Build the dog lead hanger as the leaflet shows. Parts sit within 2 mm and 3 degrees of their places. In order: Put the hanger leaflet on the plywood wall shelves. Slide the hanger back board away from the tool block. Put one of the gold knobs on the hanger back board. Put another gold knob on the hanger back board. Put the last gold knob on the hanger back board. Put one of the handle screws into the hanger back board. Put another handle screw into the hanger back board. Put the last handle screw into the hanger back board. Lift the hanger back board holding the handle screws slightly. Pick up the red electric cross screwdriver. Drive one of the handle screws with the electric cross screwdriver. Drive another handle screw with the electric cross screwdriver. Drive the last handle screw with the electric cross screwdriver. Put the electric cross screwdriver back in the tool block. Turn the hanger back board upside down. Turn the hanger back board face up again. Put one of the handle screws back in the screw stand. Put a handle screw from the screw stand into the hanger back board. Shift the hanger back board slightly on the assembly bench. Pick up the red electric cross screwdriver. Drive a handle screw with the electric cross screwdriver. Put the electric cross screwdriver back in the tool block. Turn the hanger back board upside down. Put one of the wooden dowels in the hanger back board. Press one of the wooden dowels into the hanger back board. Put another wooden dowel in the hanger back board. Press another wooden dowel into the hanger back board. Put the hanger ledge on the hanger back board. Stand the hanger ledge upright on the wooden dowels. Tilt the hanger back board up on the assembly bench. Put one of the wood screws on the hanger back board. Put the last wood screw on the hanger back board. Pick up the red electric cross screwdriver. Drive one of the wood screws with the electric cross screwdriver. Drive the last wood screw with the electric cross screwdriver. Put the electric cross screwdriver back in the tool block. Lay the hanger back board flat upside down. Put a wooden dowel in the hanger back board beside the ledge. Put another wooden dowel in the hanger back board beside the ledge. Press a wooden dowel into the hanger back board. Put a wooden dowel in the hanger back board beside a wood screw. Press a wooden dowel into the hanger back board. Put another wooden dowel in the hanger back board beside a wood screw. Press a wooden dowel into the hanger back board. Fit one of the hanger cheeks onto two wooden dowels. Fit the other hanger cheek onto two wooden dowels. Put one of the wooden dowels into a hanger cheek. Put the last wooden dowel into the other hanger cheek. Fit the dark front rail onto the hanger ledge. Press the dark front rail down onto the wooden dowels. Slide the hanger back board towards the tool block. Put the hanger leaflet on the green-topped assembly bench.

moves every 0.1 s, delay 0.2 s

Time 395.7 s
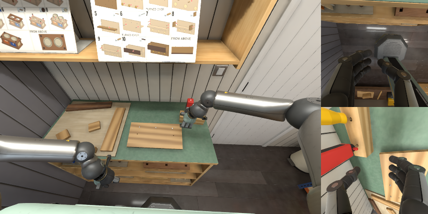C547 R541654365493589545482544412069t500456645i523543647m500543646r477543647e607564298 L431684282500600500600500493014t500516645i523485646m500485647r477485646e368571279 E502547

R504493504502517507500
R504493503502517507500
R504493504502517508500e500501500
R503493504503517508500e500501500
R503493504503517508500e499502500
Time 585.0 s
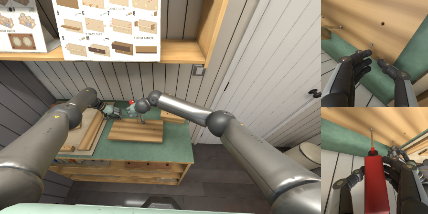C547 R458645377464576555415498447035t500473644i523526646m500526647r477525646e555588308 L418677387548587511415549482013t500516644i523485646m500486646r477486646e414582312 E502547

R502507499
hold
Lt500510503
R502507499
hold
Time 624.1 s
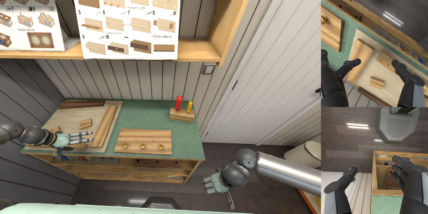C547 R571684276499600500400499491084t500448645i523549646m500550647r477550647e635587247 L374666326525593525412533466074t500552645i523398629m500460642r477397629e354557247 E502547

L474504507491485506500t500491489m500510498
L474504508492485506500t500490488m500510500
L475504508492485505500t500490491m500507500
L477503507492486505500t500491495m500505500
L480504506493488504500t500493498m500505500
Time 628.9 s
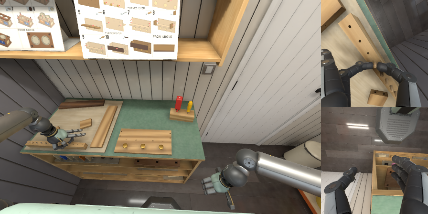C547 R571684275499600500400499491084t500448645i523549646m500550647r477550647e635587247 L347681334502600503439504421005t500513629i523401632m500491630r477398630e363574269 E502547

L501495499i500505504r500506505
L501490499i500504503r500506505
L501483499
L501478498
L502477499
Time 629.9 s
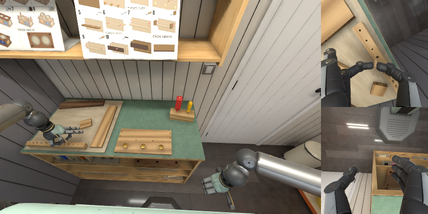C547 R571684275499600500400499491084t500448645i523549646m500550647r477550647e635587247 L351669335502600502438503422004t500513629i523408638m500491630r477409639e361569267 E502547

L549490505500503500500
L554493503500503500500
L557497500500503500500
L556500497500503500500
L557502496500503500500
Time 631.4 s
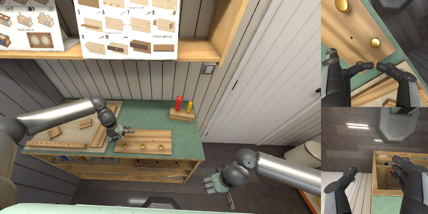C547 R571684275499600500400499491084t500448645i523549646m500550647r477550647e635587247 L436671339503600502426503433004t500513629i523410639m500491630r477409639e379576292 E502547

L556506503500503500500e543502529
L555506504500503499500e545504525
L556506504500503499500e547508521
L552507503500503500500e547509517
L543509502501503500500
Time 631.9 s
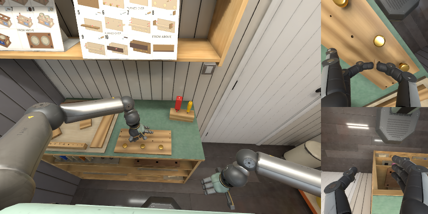C547 R571684275499600500400499491084t500448645i523549646m500550647r477550647e634587247 L466676342503600502423503437004t500513629i523410639m500491630r477409639e401577308 E502547

R499499499 L530512502
L515514500
L505512500500501499500
hold
hold
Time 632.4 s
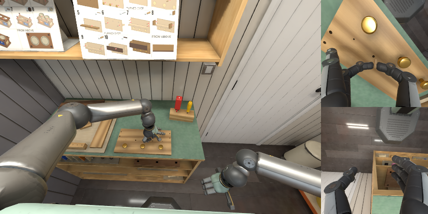C547 R570684275499600500400499491084t500448645i523549646m500550647r477550647e634587247 L483682343503600502420503439004t500513629i523410639m500491630r477409639e420582313 E502547

hold
hold
hold
hold
hold
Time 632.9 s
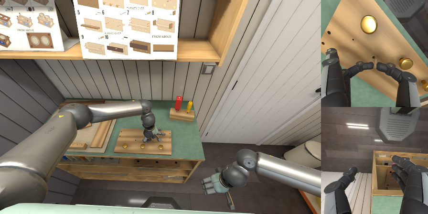C547 R570684275499600500400499491084t500448645i523549646m500550647r477550647e634587247 L484683343503600502420504440004t500513629i523410639m500491630r477409639e420583313 E502547

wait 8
L498500499
hold
hold
hold
L501500500
L503502500
L503502500
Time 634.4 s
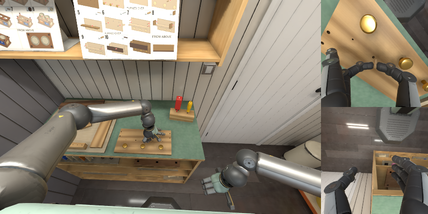C547 R570684275499600500400499491084t500448645i523549646m500550647r477550647e634587247 L483683343503600502420504440004t500513629i523410639m500491630r477409639e420583313 E502547

L501500499
hold
hold
hold
hold
hold
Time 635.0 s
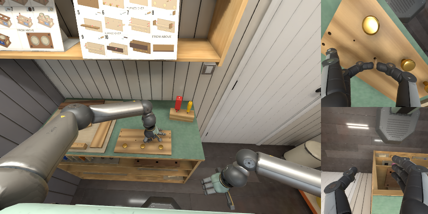C547 R570684275499600500400499491084t500448645i523549646m500550647r477550647e634587247 L485684344503600502420504440004t500513629i523410639m500491630r477409639e422583313 E502547

hold
hold
L500500499
hold
L500500499
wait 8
L500500499
L500500498
L499501498
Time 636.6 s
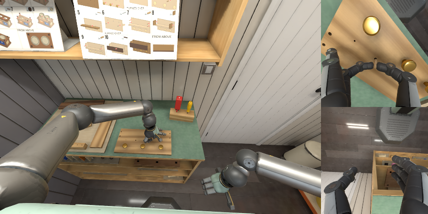C547 R570684275499600500400499491084t500448645i523549646m500550647r477550647e634587247 L485684344503600502420504440004t500513629i523410639m500491630r477409639e422583313 E502547

L499502499
L498502500
L498502500
L498502500
L499502499
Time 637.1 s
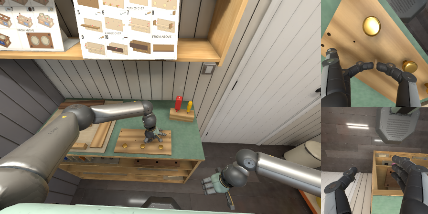C547 R570684275499600500400499491084t500448645i523549646m500550647r477550647e634587247 L485685344503600502420504440004t500513629i523410639m500491630r477409639e422584313 E502547

L499503499
L499504499
hold
hold
hold
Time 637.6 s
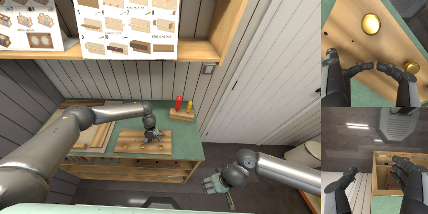C547 R570684275499600500400499491084t500448645i523549646m500550647r477550647e634587247 L485687344503600502420504440003t500513629i523410639m500492630r477409639e423585313 E502547

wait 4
Lt500499500m500502499
Lt500500499m500501500
Lt500501500m500499500
Lt500501500
Lt500501500m500499500
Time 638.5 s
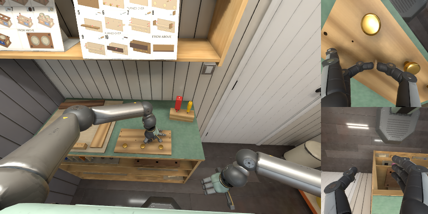C547 R570684275499600500400499491084t500448645i523549646m500550647r477550647e634587247 L485687344503600502420504440004t500513629i523410639m500491630r477409639e423585313 E502547

Lt500502500m500498500
Lt500504500m500496500
Lt500504500m500497500
Lt500502500i500497498m500497500r500497498
Lt500499500i500494495m500498500r500493495
L499496499t500499500i500491493m500498500r500491493
L499489499r500492493
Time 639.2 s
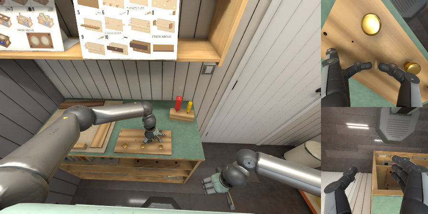C547 R570684275499600500400499491084t500448645i523549646m500550647r477550647e634587247 L485687344503600502420504440013t500518629i523409639m500487630r477409638e423585313 E502547

L500487500i500493494r500496496
L501490501r500496496
L503495502i500496496r500497498
L505497503i500496496r500498498
L505500502i500497498r500496496
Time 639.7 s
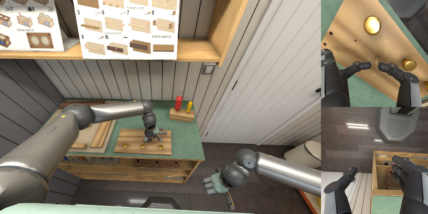C547 R570684275499600500400499491084t500448645i523549646m500550647r477550647e634587247 L485683344503600502420504440014t500517629i523402633m500485630r477403634e422583313 E502547

L503502501r500496497
L501506500i500496496
L500508499i500496497
L499511499t500500501
L500513499
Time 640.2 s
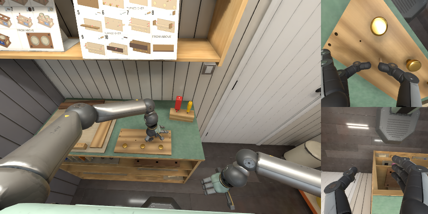C547 R570684275499600500400499491084t500448645i523549646m500550647r477550647e634587247 L487684346503600502420504440014t500517628i523400632m500485630r477398629e425584314 E502547

L500512500t500501503
Lt500502504
Lt500502505
Lt500502506
Lt500503507
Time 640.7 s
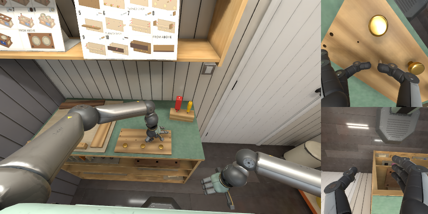C547 R570684276499600500400499491084t500448645i523549646m500550647r477550647e634587248 L487686347503600502420503440013t500515625i523398629m500485630r477397629e427585315 E502547

L500502500t500504507m500499500
L500493500t500504507
L498486499t500504507e494491503
L495483498t500503504
L489485497501499500500t500499498
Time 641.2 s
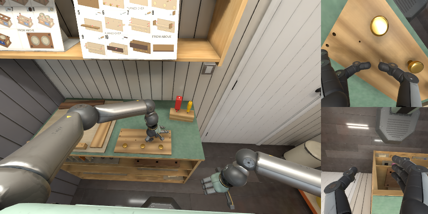C547 R570684275499600500400499491084t500448645i523549646m500550647r477550647e634587247 L487684346503600501420503440016t500518631i523398629m500484630r477397629e426584314 E502547

L482491496t500498496
L474495497500499500500
L464497497499498500500
L455496496500497500500
L447495495500497500500
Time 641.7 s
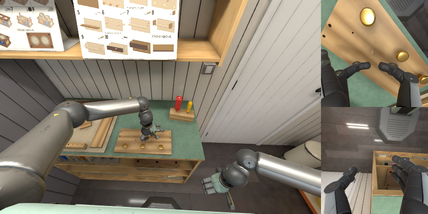C547 R570684275499600500400499491084t500448645i523549646m500550647r477550647e634587247 L478679345503600502421503439016t500518630i523398629m500484630r477397629e417581313 E502547

L444495495500497500500e457490483
L442495495500497500500e457488480
L443495495500497500500e460489478
L442495495500497500500e462491475
L444495495500497500500e466490475
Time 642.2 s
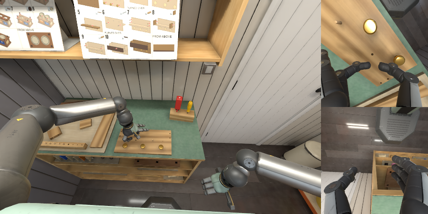C547 R571684275499600500400499491084t500448645i523549646m500550647r477550647e635587247 L453677343503600503424504435016t500518629i523398629m500484630r477397629e395576305 E502547

L443495494500497500500e468489474
L443496494500497500500e472489475
L442495495500497500500
L443494495500497500500
L443495495500497500500
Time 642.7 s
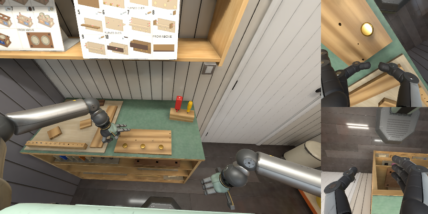C547 R571684275499600500400499491084t500448645i523549646m500550647r477550647e635587247 L423674341503600503428504431016t500518629i523398629m500484630r477397629e376570291 E502547

L443495495500497500500
L445496496500497500500
L443496496500497501500
L444496496500497501500
L445496495500496500500
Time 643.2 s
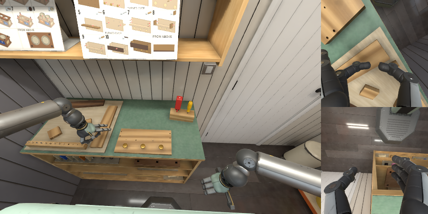C547 R571684275499600500400499491084t500448645i523549646m500550647r477550647e635587247 L389672339503600503433504426016t500518629i523398629m500484630r477397629e365566277 E502547

L446496495500496500500e495493491
L445497494
L444497493501498501500
L449499492500498501500
L454499492500498500500
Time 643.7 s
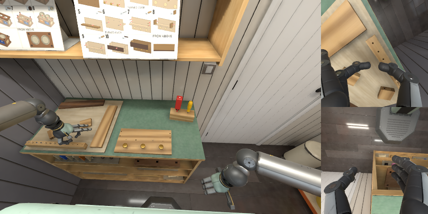C547 R571683275499600500400499491084t500448645i523549646m500550647r477550647e635587247 L358670337502600503437504423016t500518629i523398629m500484630r477397629e361562271 E502547

L468503494
L482509496500499501500
L493509498
L498504499
hold
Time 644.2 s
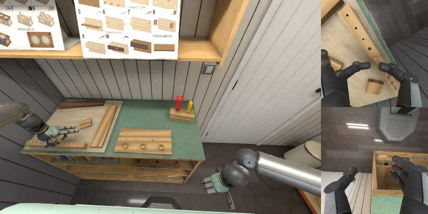C547 R571683275499600500400499491084t500448645i523549646m500550647r477550647e635587247 L340673334502600503439503421016t500518629i523398629m500484630r477397629e362564271 E502547

hold
hold
hold
hold
hold
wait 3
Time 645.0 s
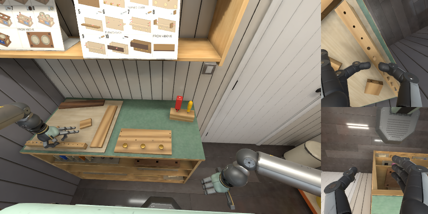C547 R571683275499600500400499491084t500448645i523549646m500550647r477550647e635587247 L339673334502600503439503421016t500518629i523398629m500484630r477397629e362565272 E502547

hold
hold
hold
L502498498
L503498498
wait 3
L501508500
L502516500501500499500
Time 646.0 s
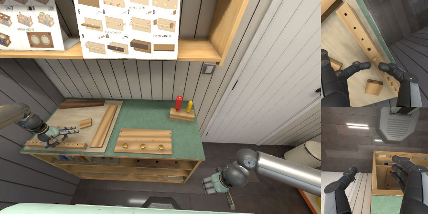C547 R571683275499600500400499491084t500448645i523549646m500550647r477550647e635587247 L340673334502600503439503421016t500518629i523398629m500484630r477397629e362565271 E502547

L502517500
L501512499500500500500
L501506499
hold
hold
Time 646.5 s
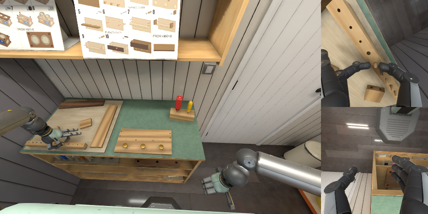C547 R571683275499600500400499491084t500448645i523549646m500550647r477550647e635587247 L340680334502600503439504421016t500518629i523398629m500484630r477397629e364568274 E502547

L501498499
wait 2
Lt500499500m500502500
L501498499t500495500m500505500
hold
Lm500505500
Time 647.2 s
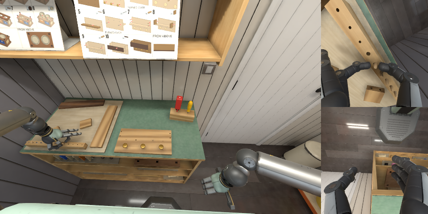C547 R571683275499600500400499491084t500448645i523549646m500550647r477550647e635587247 L340680334502600503439504421015t500517629i523398629m500485630r477397629e364568274 E502547

Lt500496500m500505500
Lt500496500m500505500
Lt500500499m500501499
Lt500499498i500503502m500503497r500503503
Li500506505m500505496r500506505
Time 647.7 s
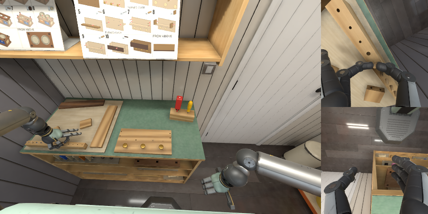C547 R571683275499600500400499491084t500448645i523549646m500550647r477550647e635587247 L340680334502600503439504421004t500512630i523398629m500491631r477397629e364568274 E502547

Lt500497498i500506505r500506505
L501498499i500506505m500505498r500506505
L501493499i500506505m500504499r500506505
L501487499i500507505r500506505
L501481498i500507504r500504503
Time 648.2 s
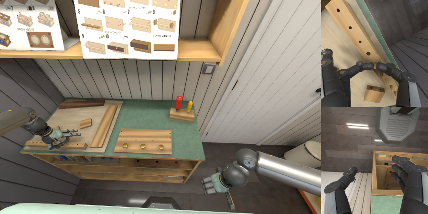C547 R571683275499600500400499491084t500448645i523549646m500550647r477550647e635587247 L340680334502600503439504421004t500513629i523405635m500491630r477404635e364568274 E502547

L501477499
L503480499i500505503m500505498
L507486499i500506503
L513490499
L519492500
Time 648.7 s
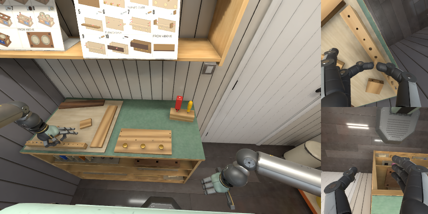C547 R571683275499600500400499491084t500448645i523549646m500550647r477550647e635587247 L341671334502600503439504421003t500513629i523413641m500492630r477408638e362564271 E502547

L529492500500501500500e498492496
L538491500
L546493501
L552496502500501500500
L554501504
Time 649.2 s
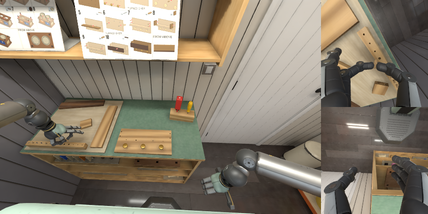C547 R571684275499600500400499491084t500448645i523549646m500550647r477550647e635587247 L356667335502600503438504422003t500513629i523418643m500492630r477408638e360561268 E502547

L556504505500502499500
L555505505
L554505505500501500500
L554505506500501500500e514506525
L555506505500502500500
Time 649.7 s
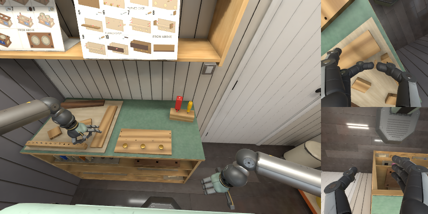C547 R571684275499600500400499491084t500448645i523549646m500550647r477550647e635587247 L384669337503600503436504423003t500513629i523418643m500492630r477408638e362563272 E502547

L552505506
L553506505500501500500
L554506505
L554506505500501500500
L553506506500502500500
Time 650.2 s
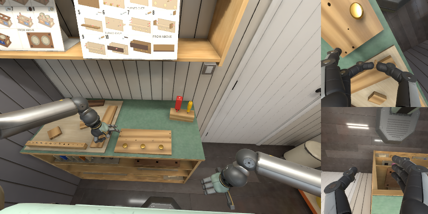C547 R571684275499600500400499491084t500448645i523549646m500550647r477550647e635587247 L411672340502600503435504424003t500513629i523418643m500492630r477408638e371568285 E502547

L553506506e532510529
L553506505e534509528
L551506505500501500500e536511525
L544509504e533511520
L534511503e528510515
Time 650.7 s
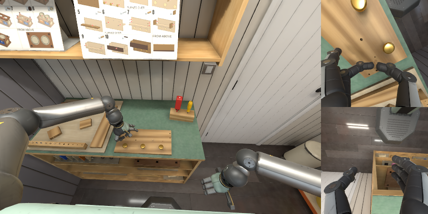C547 R571684275499600500400499491084t500448645i523549646m500550647r477550647e635587247 L440675344502600503433504426003t500513629i523418643m500492630r477408638e387574299 E502547

L521513501501501499500
L508512500
L501508499
L499503499500500500500
L499500499
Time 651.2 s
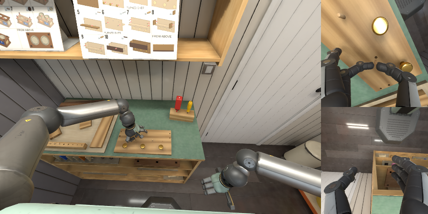C547 R570684275499600500400499491084t500448645i523549646m500550647r477550647e634587247 L455682346503600503432504427003t500513629i523418643m500492630r477408638e398579306 E502547

hold
hold
hold
hold
hold
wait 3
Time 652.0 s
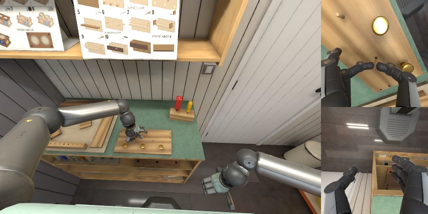C547 R570684275499600500400499491084t500448645i523549646m500550647r477550647e634587247 L455683346502600503432504427003t500513629i523418643m500492630r477408638e399580306 E502547

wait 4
L498499499
hold
hold
hold
L501502498
L502505497
L501505497
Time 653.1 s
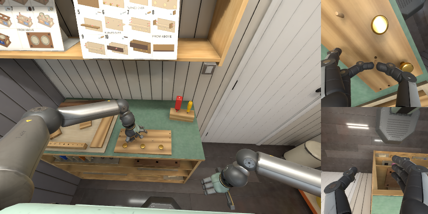C547 R570684275499600500400499491084t500448645i523549646m500550647r477550647e634587247 L455683346502600503432504427003t500513629i523418643m500492630r477408638e399580306 E502547

L500503499
L499502500
L498502500
L498502499
L499502499
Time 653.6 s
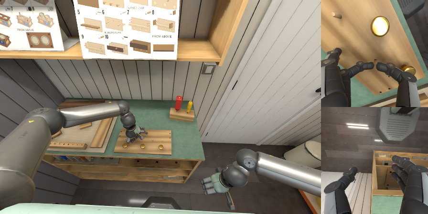C547 R570684275499600500400499491084t500448645i523549646m500550647r477550647e634587247 L455685345502600503432504427003t500513629i523418643m500492630r477408638e399581306 E502547

L499503499
L498504500
hold
hold
hold
